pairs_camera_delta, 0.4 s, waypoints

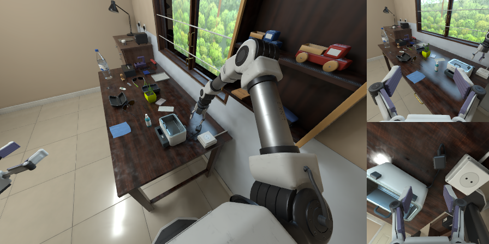R 88 -17 838, -20 64 74, 86 48 -17, 61. L -470 78 388, 22 -65 73, 98 18 -13, 96. Camera 741, 0 -69 -72

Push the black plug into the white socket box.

R: position x=+27 y=+4 z=+13 rotation rx=+7.1 ry=+4.7 rz=-10.2 grip=+1 | L: position x=+0 y=+0 z=+0 rotation rx=+0.0 ry=+0.0 rz=+0.0
